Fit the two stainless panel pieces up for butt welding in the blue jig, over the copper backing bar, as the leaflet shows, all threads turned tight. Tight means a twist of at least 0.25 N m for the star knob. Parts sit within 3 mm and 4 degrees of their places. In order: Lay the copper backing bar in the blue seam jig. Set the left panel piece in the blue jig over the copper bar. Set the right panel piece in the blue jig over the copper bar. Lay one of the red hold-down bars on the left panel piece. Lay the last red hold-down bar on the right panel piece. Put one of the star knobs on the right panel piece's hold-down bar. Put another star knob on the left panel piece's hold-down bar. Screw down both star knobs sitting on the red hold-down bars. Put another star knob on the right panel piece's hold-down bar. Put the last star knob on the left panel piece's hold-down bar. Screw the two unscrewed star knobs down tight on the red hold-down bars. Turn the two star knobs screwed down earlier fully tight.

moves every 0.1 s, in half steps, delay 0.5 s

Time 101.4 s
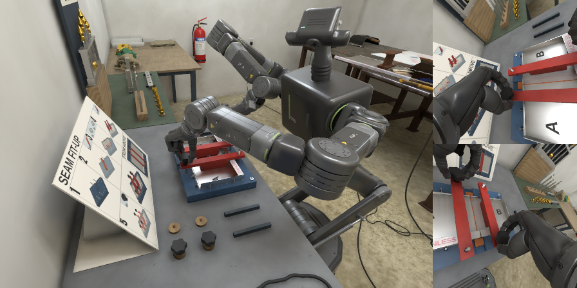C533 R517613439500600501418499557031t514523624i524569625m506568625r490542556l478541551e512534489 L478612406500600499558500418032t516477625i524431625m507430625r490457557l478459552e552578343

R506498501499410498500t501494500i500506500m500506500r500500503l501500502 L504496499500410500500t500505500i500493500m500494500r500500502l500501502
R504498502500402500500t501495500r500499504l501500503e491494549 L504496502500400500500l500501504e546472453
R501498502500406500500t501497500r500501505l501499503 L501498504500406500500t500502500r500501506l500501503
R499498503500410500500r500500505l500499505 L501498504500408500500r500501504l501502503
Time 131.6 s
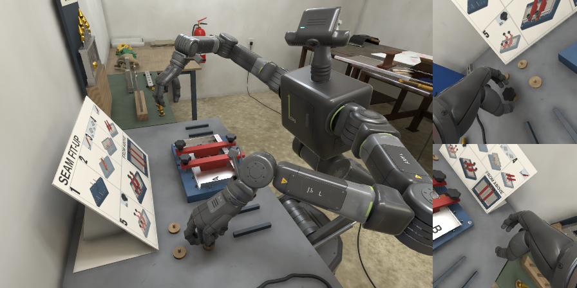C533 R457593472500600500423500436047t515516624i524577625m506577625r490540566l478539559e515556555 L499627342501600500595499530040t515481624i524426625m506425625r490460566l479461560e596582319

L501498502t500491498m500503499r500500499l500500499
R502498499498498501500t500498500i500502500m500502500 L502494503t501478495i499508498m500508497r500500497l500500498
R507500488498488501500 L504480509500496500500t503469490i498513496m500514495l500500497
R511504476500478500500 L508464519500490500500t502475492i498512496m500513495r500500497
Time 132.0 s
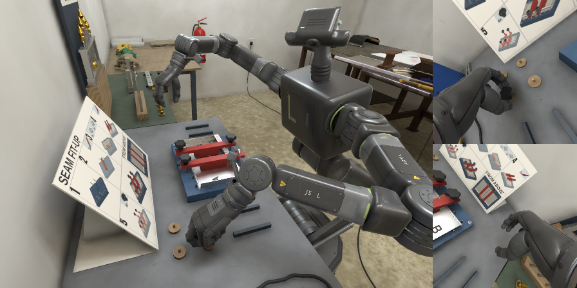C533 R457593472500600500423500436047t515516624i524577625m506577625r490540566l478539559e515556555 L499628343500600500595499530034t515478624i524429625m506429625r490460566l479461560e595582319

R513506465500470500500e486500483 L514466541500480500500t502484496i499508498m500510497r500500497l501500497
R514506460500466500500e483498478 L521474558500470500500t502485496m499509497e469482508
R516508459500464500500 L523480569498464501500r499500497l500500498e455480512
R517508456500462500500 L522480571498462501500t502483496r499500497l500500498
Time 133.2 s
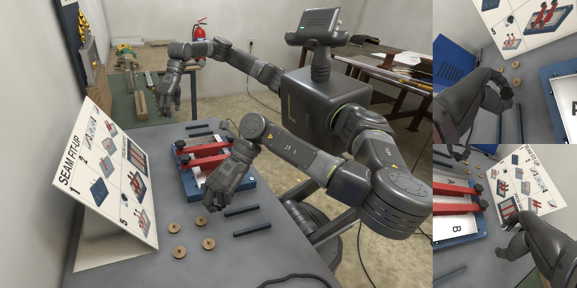C533 R463597454500600500466500406050t515514624i524579625m506579625r490540566l478539559e507559544 L506618367500600500572500569030t516476624i523431625m506430625r490460558l479460553e576576326

R516508454500462500500 L524480570502462499500r500499499l500499499e450430573
R517508456500462500500 L524480570500462500500e457432580
R518506455498462501500 L525480572500462500500e466428584
R517512456500462500500 L524482570502462499500e475434586
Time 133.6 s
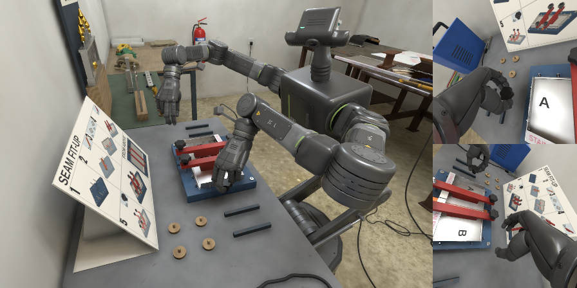C533 R466600445500600500493500400050t515514624i524579625m506579625r490540566l478539559e502561535 L511614382500600499551500586030t515475624i523431625m506430625r490459557l478459552e562563337

R515506457500464500500 L522478571502462499500e486430588
R515506461500468500500 L523480569502464499500e492436591
R512508471500476500500 L523480564500466500500e500440588
R510514479500482500500 L522484560500470500500e507446584
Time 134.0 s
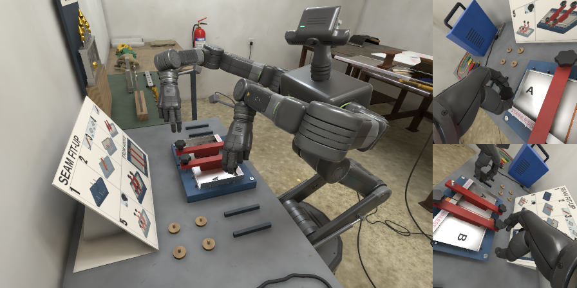C533 R469601435500600500521500402050t515514624i524579625m506579625r490540566l478539559e498564524 L516610397500600500525500597030t515475624i523431625m506430625r490458556l478458551e552548354

R505516490 L517498544502478499500e508462567
R502518496 L510512527502484499500e506478546
R502518499 L505510511e502492525
R503522501 Lt500489498i500505499m500506498r499499500
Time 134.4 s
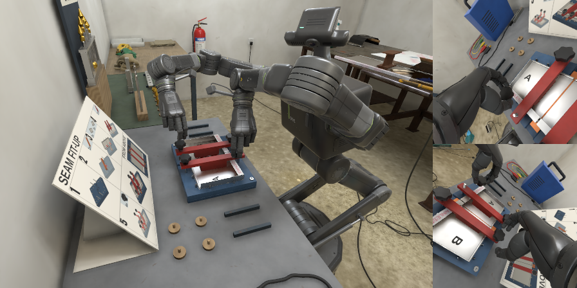C533 R472604427500600500545500411050t515514624i524579625m506579625r490540566l478539559e495566512 L520607412501600500498500600030t515475624i523431625m506430625r490458556l478458551e551534373

R503516501 L503498498
R502512499
Lt500488497
hold
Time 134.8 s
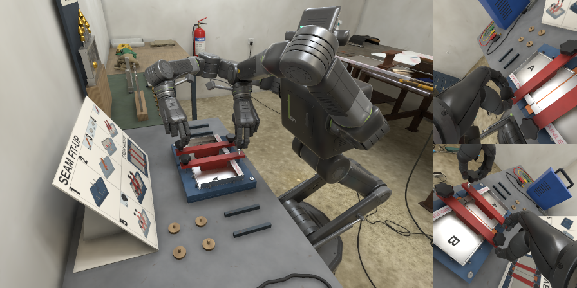C533 R472607425500600500550500413050t515514624i524579625m506579625r490540566l478539559e495568510 L523607420501600500483500598030t515475624i523431625m506430625r490458556l478458551e552528384

hold
hold
hold
R503498498 L503498498
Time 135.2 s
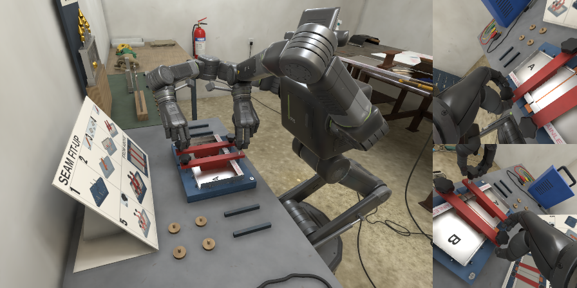C533 R472611425500600500549500413050t515514624i524579625m506579625r490540566l478539559e494570511 L523608420501600500483500598031t515476624i524431625m506430625r489457556l478458550e552528384

R505498497
hold
hold
hold
Rt500506500i500495500m500495500 L502502499
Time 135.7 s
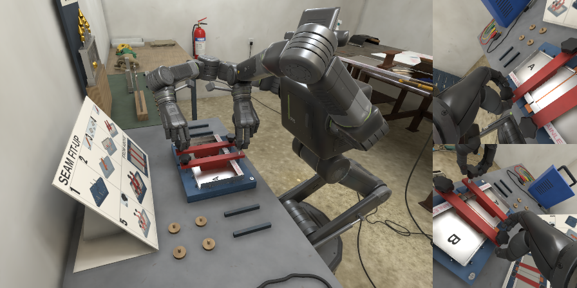C533 R472611425500600500549500413050t515514624i524579625m506579625r490540566l478539559e494570511 L523608420501600500483500599030t515476624i524431625m506430625r489457556l478458550e552528384

R502496499500502500500t500511500i500489500m500489500 L502506499499500503500t501487497m500507498
Rt500508500i499497500m500497500 L502510499
Rt500500501i499500500m500499500 L500512500
Rt500497500i500497500m500497500 L502514499
R503498498500508500500t501510498i500493499m500493498r500500499 L502516499500508500500
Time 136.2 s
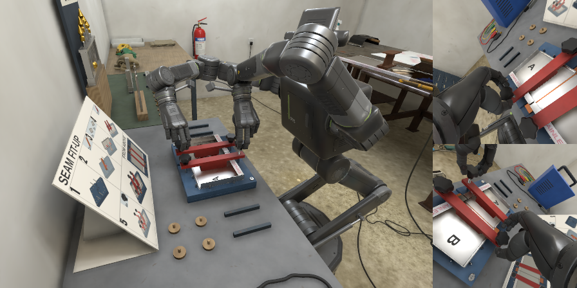C533 R472611424500600500549500413049t515515624i524578625m506578625r490540566l478539559e494570511 L523608420501600500483500599030t515476624i524431625m506430625r489457556l478458550e552528384

R502498499501544502500t502523494i499488498m500488497r500500497l501500498 L503510501500546500500t502489498i499504499m500506498
R502498499501584502500t503533490i498486496m500486495e516458561 L503502501500586500500
R503498501498596501500t502523494i499490498m500490497r500500497l501500497e523432554 L503502501500598500500t502488497i499505499
R503498498498590501500t501515497i499492499m499492498r500500497 L503502501500592500500t501487497i499506499m500507498
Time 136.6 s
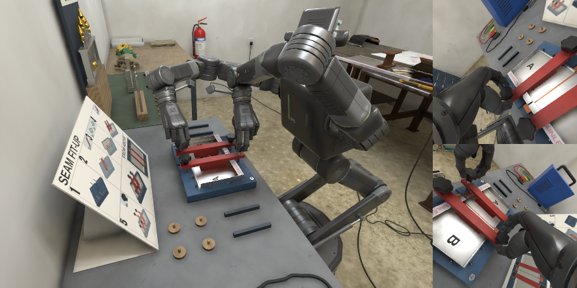C533 R472611424500600500549500413038t515520625i523573625m506573625r490540566l478539559e494570511 L523611420500600500483500599030t515476624i524431625m506430625r489457556l478458550e551529384

R502498499499584498500t502514497i499493499l501500498 L503502501500586500500t500486497
R502498499499582498500t503514497m499493498r500500497l500500498e531420492 L502502499500584500500t500485497i499507499e525508439
R502498499500580500500t503511497i499495498m500494498l500500498 L503502501500582500500
R502498499500580500500t502506499i500497499m500496499r500501497l500500498 L504500499500580500500
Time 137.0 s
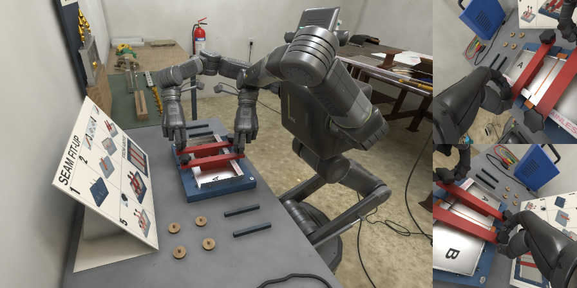C533 R472611425500600500502500400030t515524624i524569625m507569625r490540563l479540557e497562520 L523612420500600500531500595030t516476624i524431625m506430625r489457556l478458550e553528379

R502498499500584500500l500501498e516460454 L504502499500584500500e534530416
R502498499500588500500t501508498i499495499m500494498r500501498l500501498e506480446 L503502501501588502500t500488497i500505498m500506498
R502498499500596500500t501512498i499493499m500492498r500501498 L503502501500596500500
R503498501500606500500l500501499e518472407 L504500499500604500500i500504499e557558401
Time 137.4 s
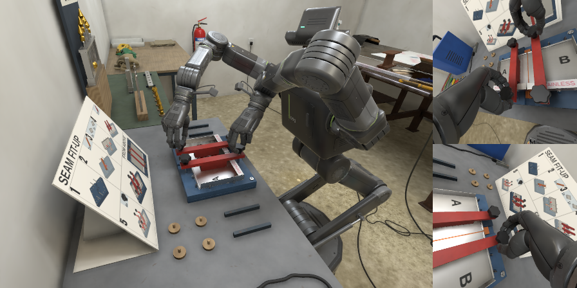C533 R472611424500600500447500415031t515524624i524569625m506570625r490540560l479540554e504546520 L523612420500600500579500561030t516476624i523431625m506430625r489457556l478458550e558529367

R503498501500600500500t502513497r499501499l500501499e509494411 L504500499501600502500t501487497i499505499e557548422
R503498501500588500500t502512498i499495499m500493498r499502499e490526430 L504500499501588502500t501484496i499507499m500508498
R504498502499582498500t502510498m500494498 L503500501501582502500i499508498
R504498502499580498500t502509498i499496499m500495498 L501500502503580501500
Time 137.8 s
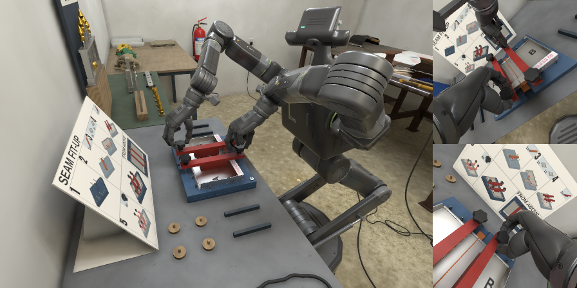C533 R472611424500600500407500464031t515523624i524569625m506570625r490541557l478541552e506538508 L524612420501600499600499502030t515476624i524431625m506430625r489457556l478458550e566537348

R503498501500576500500t501507499 L503500501502578499500e488584467
R503500501500576500500 L503500501500578500500e471606474
R503500501499586498500e502538434 L503500501500588500500e455622486
R504498499499594498500t501508498e489568438 L503500501500598500500e442608509
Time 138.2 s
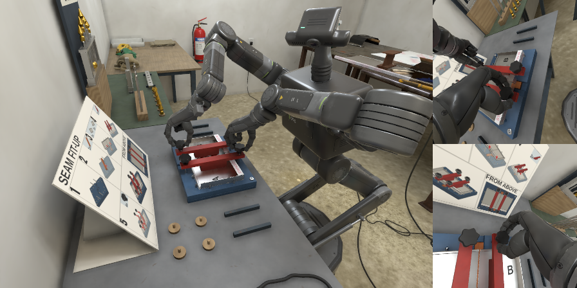C533 R472611424500600500404500530031t515523624i524569625m506570625r490542556l478542551e507540493 L524612420500600499580499441030t516475624i524431625m506430625r489457556l478458550e575546336

R504500499499574498500e483568456 L503500501502578499500t500486497i499507499
R504500502499538498500m499493498 L503498501502540499500
Rt501508498i499494498 L504498502
Rt501511498i499493498m500492498
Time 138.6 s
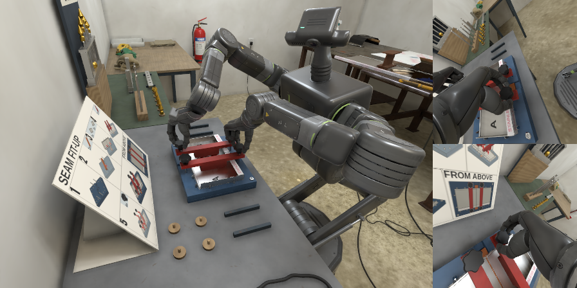C533 R472611424499600500437500577031t515523624i524569625m507570625r490543556l478542551e508544479 L524612420500600499534499406030t515475624i524431625m506430625r489457556l478458550e570566331

Lt500487497i499506499m500507498
Rt500506499i499497500m500497499 Lt500494499i500503499m500504499
R503498501500500500500t499500500i500500501m499500500e495514496 L501496502500502500500t501500500i500499500m500500501
R503498501500502500500t500499500i500501500m499501500 L501496502500504500500t500501500m500499500
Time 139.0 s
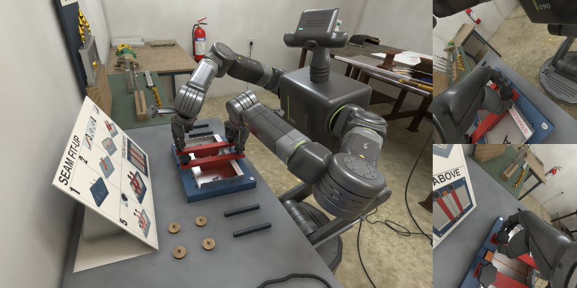C533 R472611424500600500467500594031t516524624i524569625m506570625r490543556l478542551e506553474 L524612420500600500500500400030t515475624i524431625m506430625r489457556l478458550e564574333

Rt500498500i500501500m500501500 Lt500501500i500498500m500498500
R501500502499472498500t500497500i500502500m500502500 L501498502498474501500t500502500i500498500m500498499
R501500502499428498500t500496500i500503500m500503500 L501498502498430501500t500503500i500497500m500497500e542462480
R502498503497406499500t499495500i500506500m500506500r500498503l500500502 L501496502500406500500t500506500i500495500m500495500r500500503l500501501e557420482
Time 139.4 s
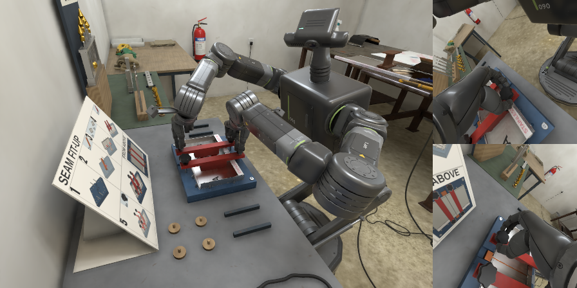C533 R472611424499600500467499594032t517523624i524570626m506571625r490543556l478542551e506554473 L524612420500600500499500400032t515476624i524430625m506429625r489457556l478458550e564574333

R502496503498408501500m500504500r500498506l500499503 L502494503501408502500r500503506l501502505
R501498504500414500500i500503500r500499504l501497504 L501498504500414500500r500501504l501503505e531410511
R498500501500418500500t499499500r500500503l501498505e481508570 L499500503502418499500r500502506l501501505
R499498503500418500500r500500502l500500503 L499496503500416500500r500501505l500500503e498426534
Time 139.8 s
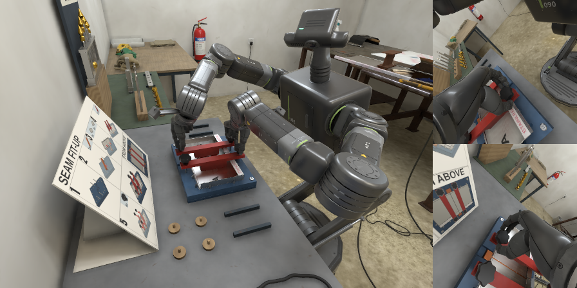C533 R472612424500600500447500585038t517520624i524573626m506573625r490543556l478542551e505552478 L524612419500600499521499402037t515478624i524427625m506426625r489457556l478458550e568571331

R502498503500420500500l500500503 L502496503500416500500r501502503l500500503
R502496503500414500500r500500502e490512580 L502496503500412500500r500500502e466440558
R501498502500406500500r500500502 L499498503500404500500
R501498502497402499500r500500502l501500501e494530583 L499498503500400500500l501500501e446438593
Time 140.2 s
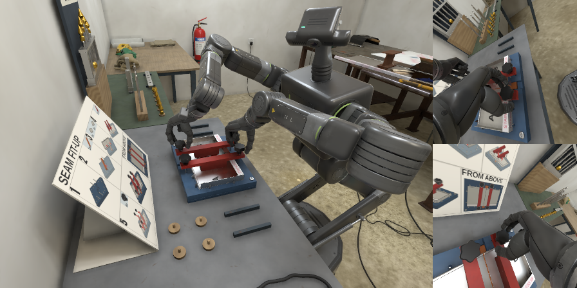C533 R472611424500600500407500536046t516517624i524578626m506577625r490541561l478539556e502549493 L524612419500600500575500434045t515483624i524423625m506422625r490459562l478461556e575553333

R499500503499400498500r500500502l501500501 L499498503500398500500
R501498504500404500500 L501498502500402500500
R501498502498410501500 L504498502499408498500e458468594
R500498500497414499500 L503498501499412498500
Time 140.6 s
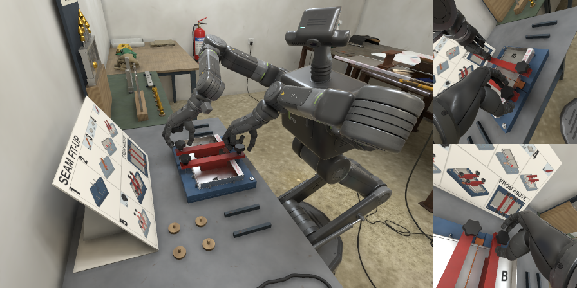C533 R473611424500600501404500474046t515517624i524578626m506577625r490541564l478539558e499552510 L524612420500600500600500491046t515483624i524423625m506422625r490460566l478461558e569540344

R500498500500412500500e486564504 L503498501500412500500
R502498499500410500500e481586481 L503500501500412500500
R502500499500406500500t500503500i500496500m500496500e480592458 L502500499500408500500t500497500i499503500m500504500
R500500500500400500500t500505500i500494500m500495500 L502500499499400498500t500495500i499505500m500505500
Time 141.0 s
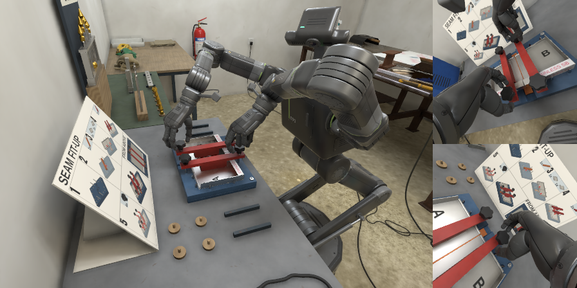C533 R473611424500600500443500418046t515516624i524578626m506577625r490541565l479539559e498561522 L524612420500600501582500558046t515483624i524423625m506422625r490460566l479461559e559531364

R502498499501402502500i499494500m500495500 L502498499499402498500i500505500m500505500
R505496497499432503500t500504500i499494500m500495500 L503496501500436500500t500496500i500504500m500505500
R506498498498482501500t500504500i500496500 L504498499501484502500t500497500i500504500m500505500
R503496501501540502500 L504498499500540500500t500497500e509492492
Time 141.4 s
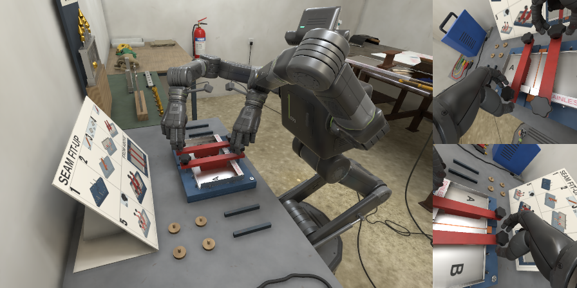C533 R472611424500600500505500400045t515517624i524577626m506576625r490541565l479539559e495577520 L524612420500600500529500596045t515483624i524424625m506423625r490460566l479461559e553529378

R501498502503584501500t500507499i500495499m500497499 L503498501500584500500i500501500
R503498501500600500500t502515496i499491497m500493497r500500497l500500497 L503498501500600500500t500486497i499506499m500506498r500500498l500500499
R503498501498598501500t503517496i498490497m500491497l501500497 L502498499500598500500t501477494i499511497m500511496r500500497l500500497
R502498499498594501500t504513497i498492498m500492497r500500497e510458530 L502498499500594500500t501479494e527504435
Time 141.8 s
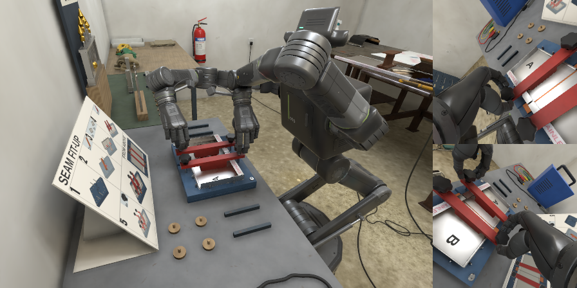C533 R472611424500600499549499413034t515521624i524570626m506570625r490541565l479539559e493581510 L524612420500600500484500599034t515478624i524430625m506430625r490460566l479461559e550531383

R503496498500594500500t504511497r500500497l501501497 L502498499501594502500t500481495r500500497l501499497
R504496499500594500500t504511498m500494498e501470487 L502498499501592502500t500483496i499509498m500509497r500500497
R503498498500598500500i499492498r500500497l500500498 L503498501500596500500t500485496i499508498l501499498
R504496499501602502500t503510498r500501497l500500498 L503498501500600500500t501487497i499507499m500507498r500500497l500500498e548542397
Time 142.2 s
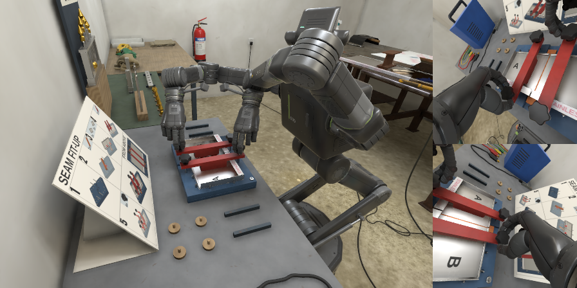C533 R472612425500600500487500401031t513524624i524569625m506569625r490541563l479539557e495577522 L524612420501600500547500588030t516476624i524430625m506431625r490460564l479461558e554529375

R504496499501602502500 L503498501502602499500t501488498l500500498
R504496499501604502500r500501498l500501498 L503498501500604500500t501489498i499506499m500506498r500499497l500500498e560552406
R503496501501598502500r500501498 L503498501501596502500t501490498l500499498
R503496501501588502500e505484416 L504498502501588502500t500491498i499505499r500499498e542544444
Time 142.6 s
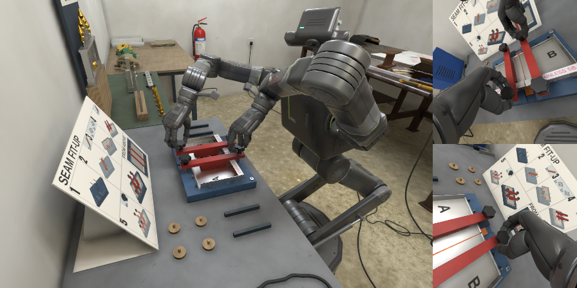C533 R472612424501600500427501432031t515523624i523569625m506569625r490541560l479540554e496570520 L524612420500600500592500538030t515476624i524431625m506431625r490460561l479460555e561534357

R504496499500582500500r500501499l500501499e511480421 L504498502500580500500t500492499m500505499r500499498l500499499
R504496499500578500500e519468423 L504498502500578500500t500493499e508554471
R504498499503578501500e526456423 L504498502502578499500r500498499e488582470
R504498499503578501500t502509498i499494498m500495498e534454423 L503500501501580497500t501494499i500504499m500504499e468598480
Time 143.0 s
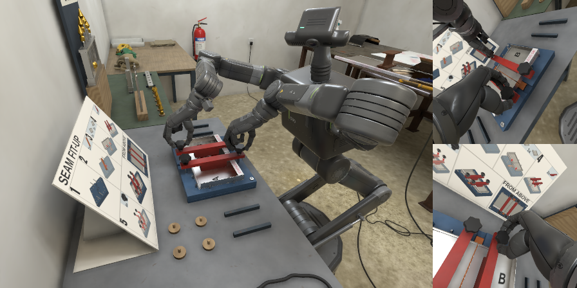C533 R472612424500600500400500499031t515523624i524569625m506569625r490542557l479541552e495564505 L523612420500600500594500467031t515476624i524431626m506431625r490459558l479459552e572544339

R503498501502588499500t501504499i500497499m500498499e539458417 L503500501499588498500t501497500i500501500m500502500r499500500e450610497
R503496501500596500500t500499500i500501500m500501500 L504500502498596501500t500501500i500499500m500499500r500501500e439606513
R503496501500576500500t500499500 L504500502500576500500t500501500
R503496501500536500500t500498500i500502500m500501500 L504500502500538500500t500502500i500498500m500498500
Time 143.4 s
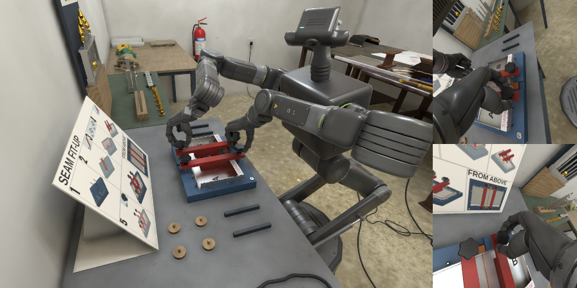C533 R472612424500600500416500554031t515523624i524569625m506569625r490543556l478541551e499558490 L523612420500600500561500421031t515477625i524431626m506430626r490458556l478458551e575556331

R504496502500484500500t500497500i500502500m500501500e503488508 L501496502500486500500t500503500i500498500m500498500
R504496502500436500500t500495500i500505500m500504500r500500501l500500501 L503498501500438500500t500505500i500496500m500495500r500500501
R502496503500410500500i500505500m500506500r500498504l500500503e498456559 L503498501498410501500t500505500i500495500m500494499r500502503l500500503
R502498503500408500500r500499503l500499504 L502498503498406501500m500496499r500501506l500501504
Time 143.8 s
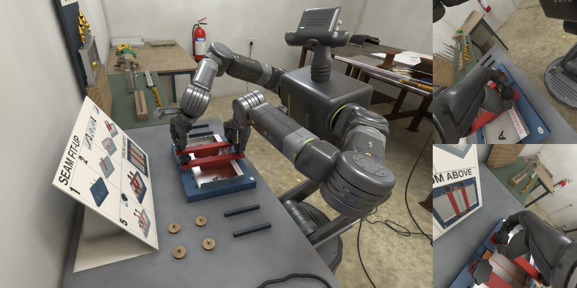C533 R472612424500600500462500593034t515522624i524571625m506571625r490543556l478541551e505555475 L524612420500600500504500400034t515478625i524429626m506429626r490458556l478458551e564575333

R499498503500412500500r500497504l501497504 L501496504500412500500l501503504
R499498503500412500500r500499505l501498504 L499498506502412499500r500500503l501502504
R499498503498410501500l501499504 L501498504500410500500r500500502l500500503e485444524
R501498502498408501500m500499500r500501503 L501498502500406500500r500500502l500500503
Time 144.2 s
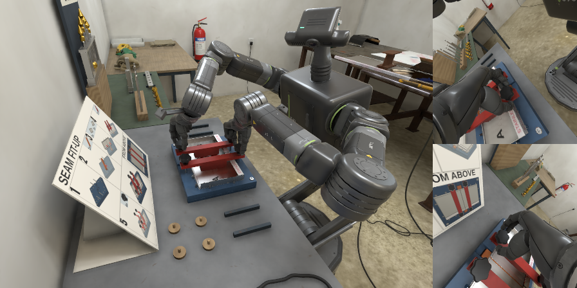C533 R473611424500600500433500574043t515518624i524576625m506575625r490542558l478541552e505549481 L524612419500600500537499407043t515482625i524425626m506424626r490459557l478458552e570571330

R502498503499402498500r500500502 L502496503500400500500r500500502
R502498503499400498500l500500501 L501498504500398500500r500500502e434442579
R499498503500398500500 L499498503498396501500r500500502
R499498503498400501500e494538568 L499498503498398501500l500500501e436448599
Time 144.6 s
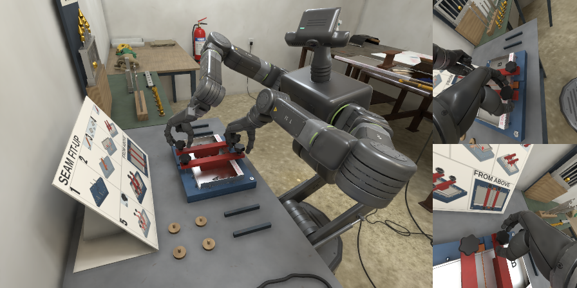C533 R472612424500600500402500519046t515517624i524577625m506578625r490540564l479539558e502547497 L524612419501600500585499448046t515484625i524423626m506422625r490460563l479461557e570562332

R501500502500406500500 L501498502500404500500
R501496502500412500500 L503498501499410498500e462458589
R500498500499416498500 L504498499499414498500e480450582
R500498500499414498500e480582499 L503498501499412498500e486456578
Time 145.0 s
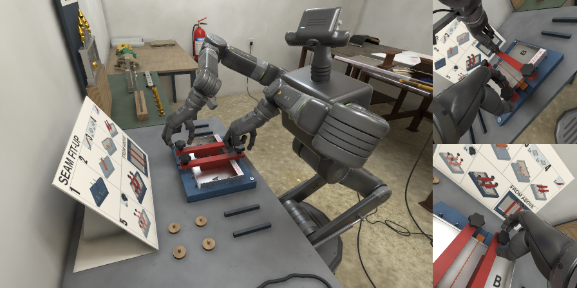C533 R473611424500600500414500449045t515517624i524577625m506577625r490540565l479539559e500553516 L524612420500600500598500518046t515484625i524423626m506422625r490460565l479461559e558549346

R502498499498410501500e475606476 L503498501500410500500e496454579
R500500500500406500500t500504500i500495500m500495500e480592451 L502498499500408500500t500494500i500506500m500505500e502456573
R502498499500398500500 L502496499500400500500e504462569
R504498499500412500500t500504500i500495500m500495500 L502498499500414500500i500506500m500505500e503476556
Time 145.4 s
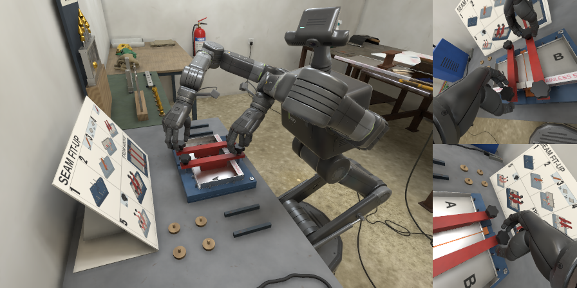C533 R472611424500600501463500407045t515517624i524577625m506577625r490540565l479539560e498562523 L524612420500600500567500575046t515484625i524423626m506422625r490460566l478461560e550540365

R505498497498450501500t500503500i500495500m500495500 L502498499500452500500t500495500i500505500m500505500
Rt500503500 Lt500497499i500503499m500501499
Rt500503500 L504498499t501490498i499505499m500504499r500500498l501500498
R503498501t500508499i499497499m500497499l500500499 Lt502484496i499507498m500506498r500500497
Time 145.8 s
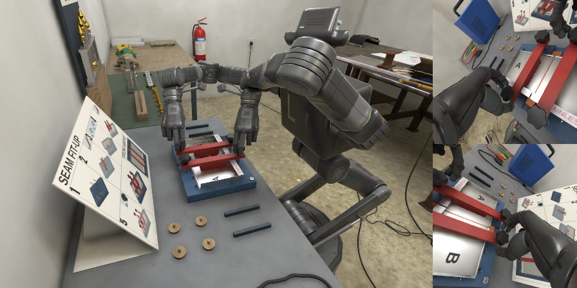C533 R472611425501600500530500405039t515519624i524574625m506573625r490540565l479539560e494579514 L524612420500600500504500600038t515480625i524427626m506426625r490460566l478461560e550531380

Rt501518496i499492498m500492497r500500498l500500497 Li499508498l501500497
Rt502523494i498489497m500489496r500500497l501500497 Lr500500497l501500497
R502498499501500502500t502520495i499490498m500490496 Li499509498m500506498r500500497
R502498499m500489496r500500497l501501497 Lt500486497l500500498
